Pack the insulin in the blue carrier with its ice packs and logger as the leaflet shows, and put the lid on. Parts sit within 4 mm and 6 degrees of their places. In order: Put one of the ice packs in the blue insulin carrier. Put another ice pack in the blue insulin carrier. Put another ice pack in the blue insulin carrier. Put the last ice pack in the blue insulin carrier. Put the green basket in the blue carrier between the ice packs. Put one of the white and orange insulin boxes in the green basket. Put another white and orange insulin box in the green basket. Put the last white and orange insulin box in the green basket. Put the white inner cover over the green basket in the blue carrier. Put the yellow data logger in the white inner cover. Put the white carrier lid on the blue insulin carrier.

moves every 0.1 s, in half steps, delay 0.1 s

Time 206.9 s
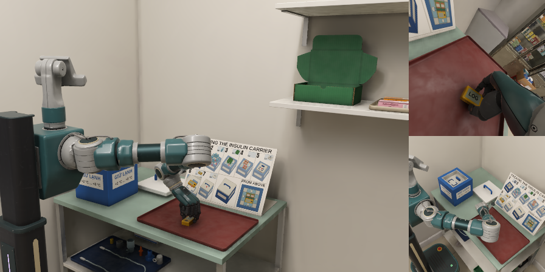C513 R486665593500600500588500453018t515523624i515568625m506543572r490540564l479540558e492579538

R480464510500492500500m500500497r500500497l500500498
R466452520500486500500
R449442532500480500500m500500497r500501497l500501498
R434438539498474499500
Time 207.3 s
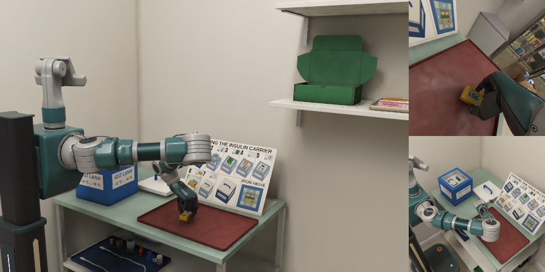C513 R482659595499600500591501458018t515523624i515568625m506543568r490540560l479540555e492577539

R426436545500470500500m500500497r500501497l500501498
R421438547500468500500e487464557
R418440549500466500500
R416440548500466500500t500512497m500501498r500501499l500501498
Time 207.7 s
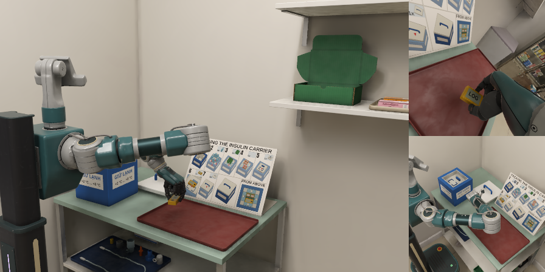C513 R470647603500600500597500475018t515523624i515568625m506544565r490541558l478541553e490571549

R418440549500466500500
R418442549500466500500e466444563
R416442550500466500500m500501500r499502499e458430562
R416440550500466500500e456438557
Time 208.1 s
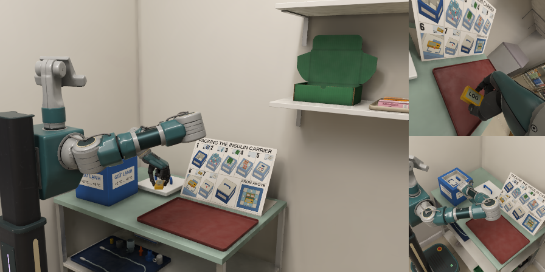C513 R454635613500600499600500499018t515524624i515569625m506544563r490542556l478542551e485562563

R416442550499466502500e460454550
R418442549499466502500e459462545
R418442549500466500500e458466545
R416444550500466500500e456468542
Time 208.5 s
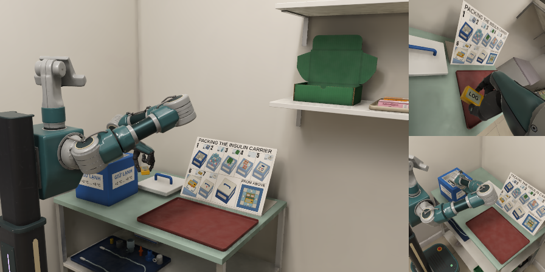C513 R435622625500600499596500527018t515524624i515569625m506545563r490543556l478542550e475550575

R415448552500464500500e454472542
R413452551502464501500e455476540
R411464550502464501500e454484544
R408480554500462500500e453492547
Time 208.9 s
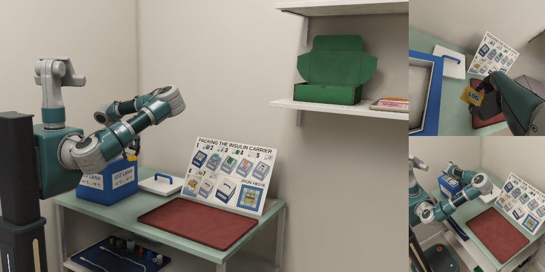C513 R418611636501600499587500550018t515524624i515569625m506545563r490543556l478542550e465544584

R408494556500460500500e449502551
R408500556499462502500e450508549
R413502551501464503500
R422506545502468501500e462526544
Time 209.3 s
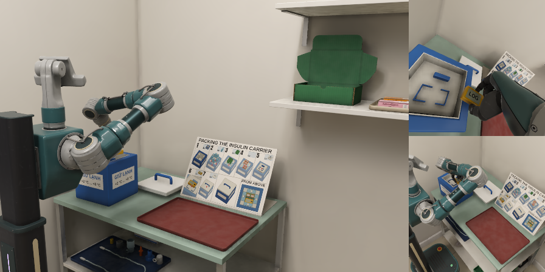C513 R399608648501600499570500572018t515524624i515569625m506545563r490543556l478542550e454543595

R435512537502472501500
R450520530502478501500
R466522520502486501500
R477518511500492500500
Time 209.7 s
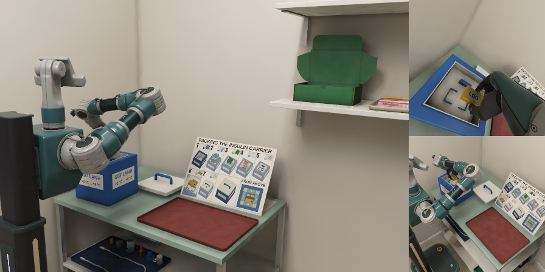C513 R385611656501600499553500585018t515524624i515569625m506545563r490543556l478542550e447548603

R485512506500494500500
R491508503502496501500
hold
R498502499
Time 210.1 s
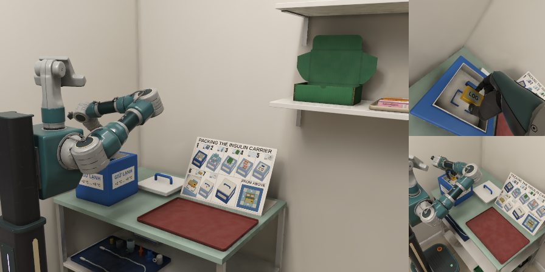C513 R382614658501600499549500587018t515524624i515569625m506545563r490543556l478542550e445550605

R498500499
hold
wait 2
R499512497499500502500
R501524498499500504500
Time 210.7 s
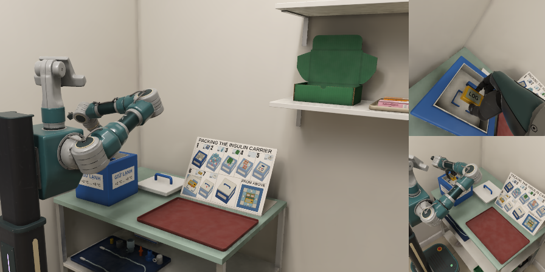C513 R382614659501600500549500587018t515524624i515569625m506545563r490543556l478542550e445550605

R501532498
R498528499
R496522499
R498516499
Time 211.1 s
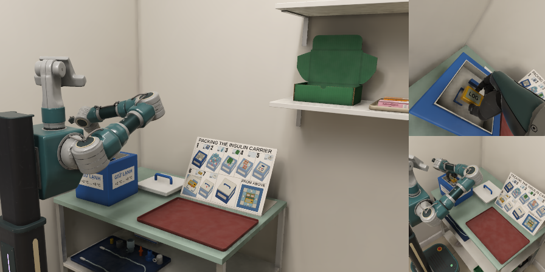C513 R382620658499600499549501587018t515524624i515569625m506545563r490543556l478542550e446554606

R499510497
R499506497
hold
hold
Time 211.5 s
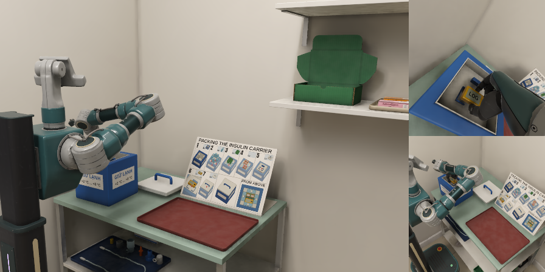C513 R382622658499600499549501587018t515524624i515569625m506545563r490543556l478542550e446555607

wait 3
R498506499
R498514499
R498518499
R498516499
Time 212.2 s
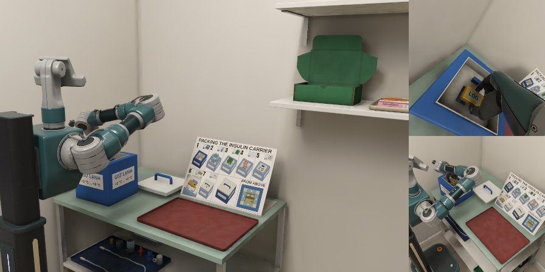C513 R382624658499600499549501587018t515524624i515569625m506545563r490543556l478542550e446556607

R499510497
R499504497
hold
hold
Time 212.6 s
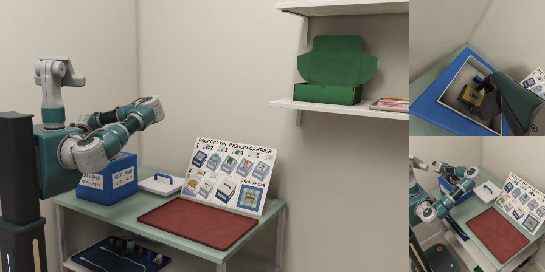C513 R382626658499600499549501587019t515523624i515569625m506545563r490543556l478542550e446557608

Rt501506499i501495499
Rt500499500i500499500
Ri500501500
Rt500498500i500501500
Rt500498500i500502500
Rt500497500i500503500
Rt500496500i500505500m500499504r500498504l500499503
Rm500500506
Ri500503500m500500506r500498507l501498506
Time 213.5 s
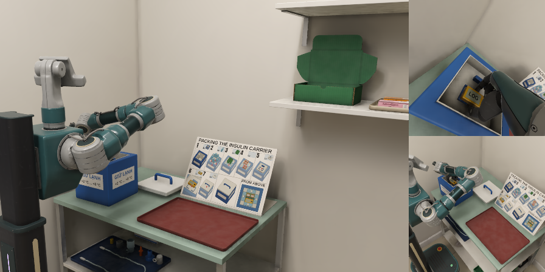C513 R382626658499600499549501587025t514519624i515573625m506545564r490543556l478542551e446557608

Rm500500506r500500504l501499503
R498490499m500499505r500500504l501498503e499486496
R498472499m500499504l501499503e501480492
R508450503r500500502e509478486
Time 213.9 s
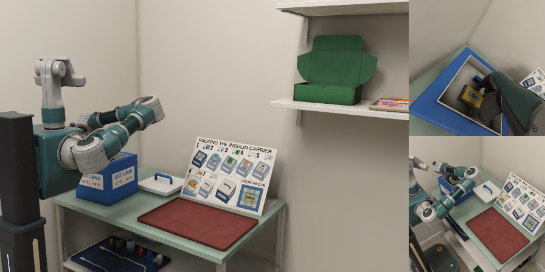C513 R382625658499600499549501587028t514517624i515576625m506544572r490541563l479540556e445556608

R520430509r500500502e518472477
R544428521500502500500l500500501
R567446533r500499501
R587470542500504500500
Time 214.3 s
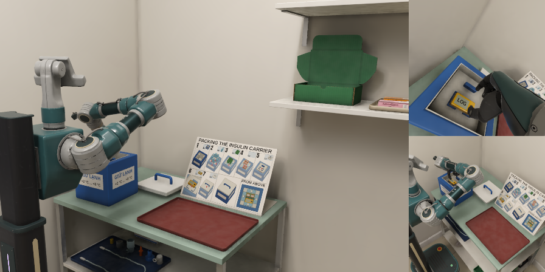C513 R386613661499600499549501587028t514517624i515576625m506544574r490541565l479539559e449551603

R597488545
R596498547501502498500e545514473
R596502547503502499500e538514475
R594504546503504499500e535518478
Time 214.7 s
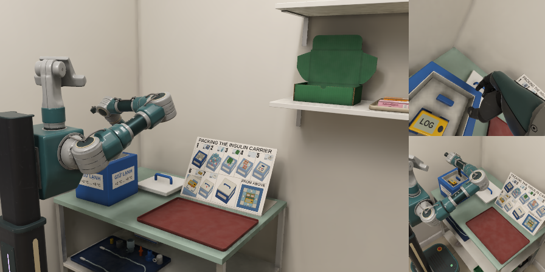C513 R406609670499600499551501586028t514517624i515576625m506544574r490540566l479539559e459553597

R595508544e531524483
R588524544500504500500e525530489
R582548540e520538496
R569570534501502498500
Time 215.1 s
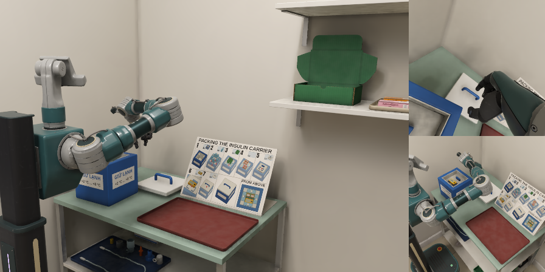C513 R424610679499600500553501585028t514517624i515576625m506544574r490540566l479539559e465557593

R560580529
R552584526503502499500
R549584525
R540574520e501540511
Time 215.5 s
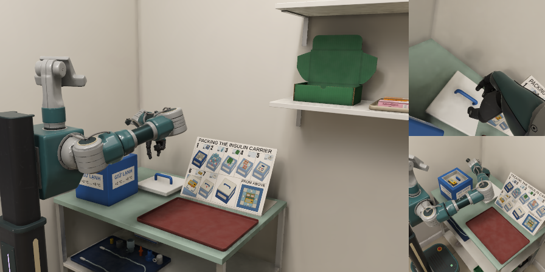C513 R440627686499600499554501584028t514517624i515576625m506544574r490540566l479539559e468567593

R531558515501502498500
R520540511
R513528506
R507516504
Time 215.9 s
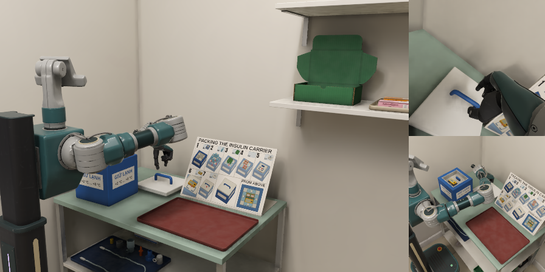C513 R447640690500600499555500584028t514517624i515576625m506544574r490540566l479539559e469574595

R504508501
R500504500
hold
hold
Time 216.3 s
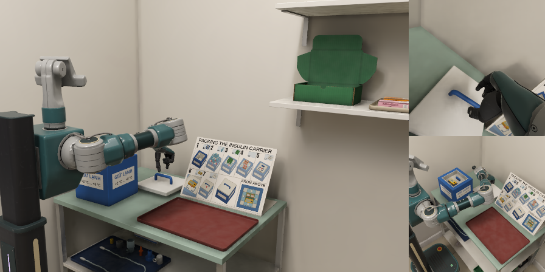C513 R449643691500600500555500584028t514517624i515576625m506544574r490540566l479539559e469576595

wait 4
R496498501
hold
hold
hold
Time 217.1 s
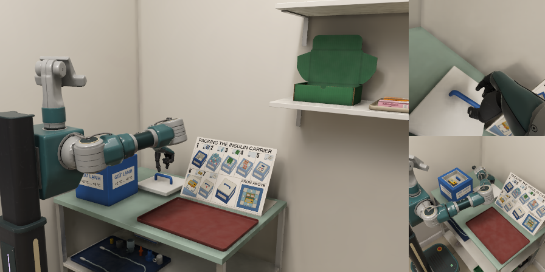C513 R448643691500600500555500584028t514517624i515576625m506544574r490540566l479539559e468576595

R498510499t500503500i500497500
R496522499t500505500i500495500
R496532499
R498534499t500504500i500495500
R498532499t500503500i500495500
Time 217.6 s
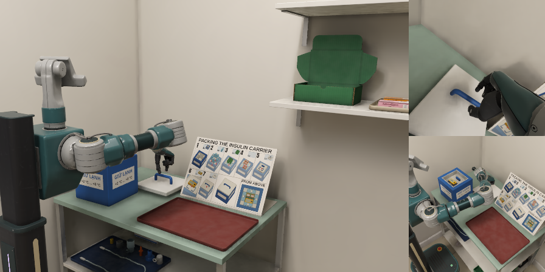C513 R448647691500600500555500584022t515521624i515572625m506544574r490540566l479539559e468578596

R498524499t500503500
Rt500504500i500495500
R496504499t500504500i500495500
Rt500504500i500495500
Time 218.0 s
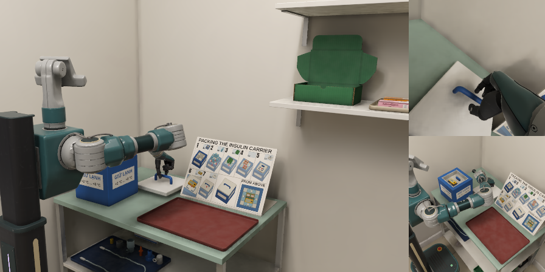C513 R448652691500600500555500583016t515525624i515568625m506544574r490540566l479539559e468581596

Rt500504500i500495500
Rt500504500i500495500
Rt500504500i500495500
R498498499t500504500
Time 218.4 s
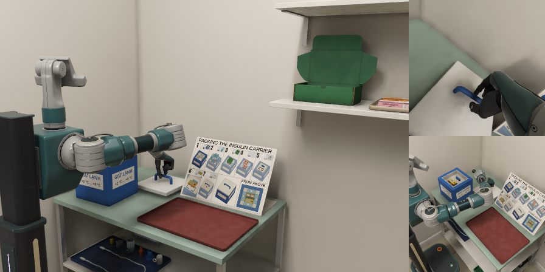C513 R448652691500600500555500584009t515529624i515562626m506544574r490540566l479539559e468581596

Rt500504500i500500499
Rt500504500i500501500
Rt500501499i500496499
R498496499t500505498i501492498m500500499r500500499l500501499
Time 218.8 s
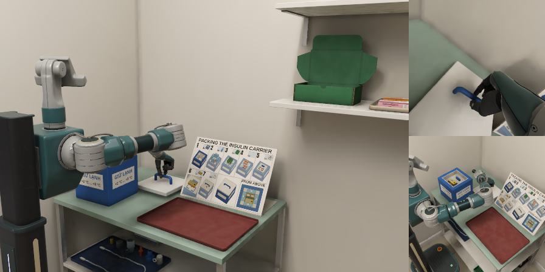C513 R448652691500600500555500584004t515533625i516560625m506544574r490540566l479539559e468581596

R498482499t501508497i502489497m500500497r500500497l501500497
R498464499i501491498e501478496
R498436499m500500497r500500497l501501497e502464494
R499416497m500500497r500500497l501501497e503460492
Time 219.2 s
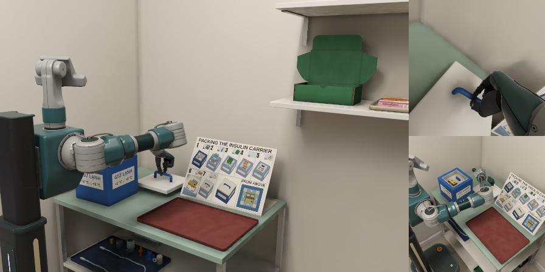C513 R448649691500600500555500584003t515533624i516558625m506544572r490540563l479539557e468579596

R496398499m500500497e501452490
R496390499m500500497r500500497l500500498e497446491
R496384499e494446492
R496386499m500500497r500501497l500500498e492450491
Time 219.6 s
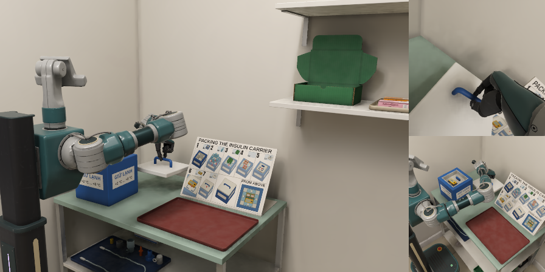C513 R448627691500600500555500584003t515533624i516558626m506544568r490540560l479540554e469569594

R494386498e489452494
R487388496e487456494
R470392488i501492497m500500497r500501498l500501499e482452496
R452400480500498500500e480452496
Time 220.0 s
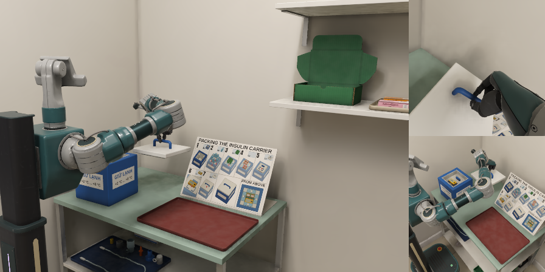C513 R448606690500600500555500584003t515533624i516558626m506544565r490541558l479540552e467559592

R430420470e480456497
R413442464500498500500m500501499r499502499l500501499e479464499
R401470461500496500500e478470503
R396490457e477478507
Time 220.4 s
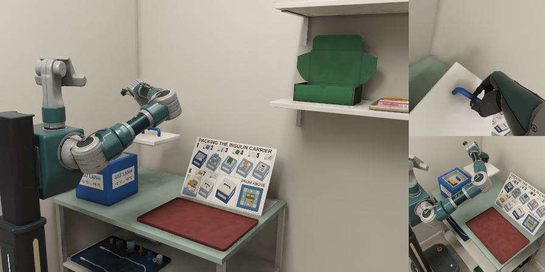C513 R432589684500600501554499584003t515533624i516558626m507545563r490543556l478541551e463549591

R397506455498496499500e477484511
R394514456e473486516
R394518456500496500500e468486519
R396520459499496502500e463488521
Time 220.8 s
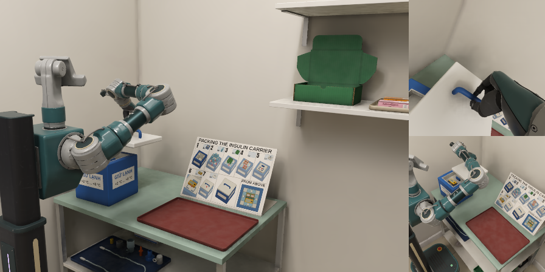C513 R411591675500600500551499586003t515533624i516558626m507545563r489543556l478542550e458545593

R404520459499496502500
R415520463498496499500
R432518471
R446516478500498500500
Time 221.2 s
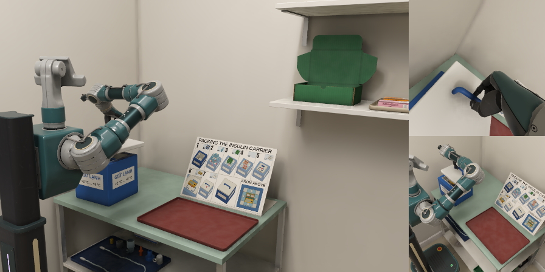C513 R392595667500600500549500587003t515533624i516558626m507545563r489543556l478542550e450542597

R461514483
R474510489499498502500
R485506493
R491504495
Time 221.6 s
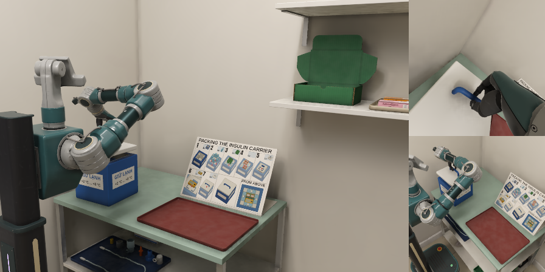C513 R385598664500600500548500588003t515533624i516558626m507545563r489543556l478542550e446542600

hold
hold
hold
hold
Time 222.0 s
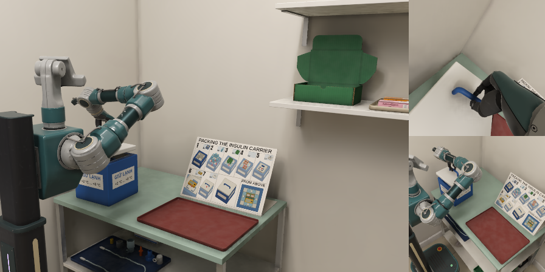C513 R385599664500600500548500588003t515533624i516558626m507545563r489543556l478542550e445543601

hold
hold
hold
R499500497
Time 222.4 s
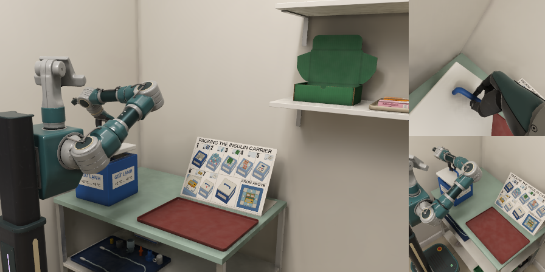C513 R385599664500600500548500588003t515533624i516558626m507545563r489543556l478542550e445543601

hold
hold
R498498499
hold
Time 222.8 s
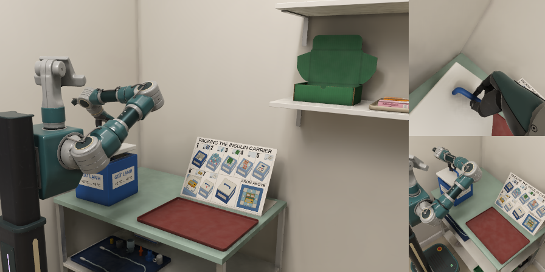C513 R385599664500600500548500588003t515533624i516558626m507545563r489543556l478542550e446543601

hold
R500500500
R501502503501502498500
R501504503
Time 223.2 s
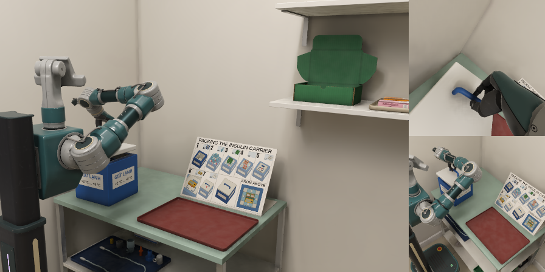C513 R385599664500600500548500588003t515533624i516558626m507545563r489543556l478542550e446543601

R499504502500502500500
hold
hold
hold
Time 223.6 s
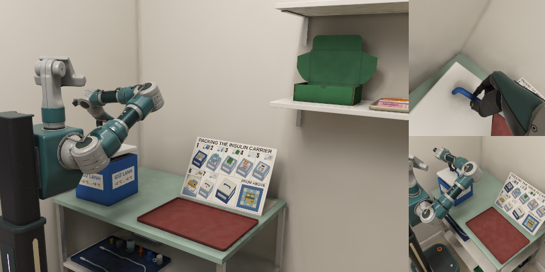C513 R385600665500600500549500587003t515533624i516558626m507545563r489543556l478542550e445543601

hold
R498498499
hold
hold
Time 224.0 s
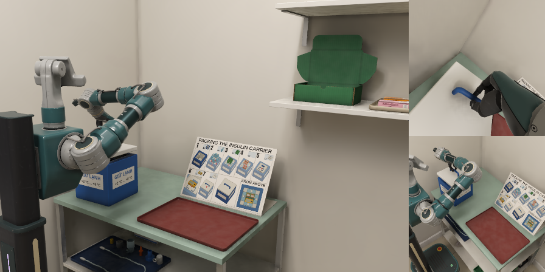C513 R385600665500600500549500587003t515533624i516558626m507545563r489543556l478542550e445543601

hold
R495506496501500496500t502507498
R494512494504500495500
R494518494504500495500
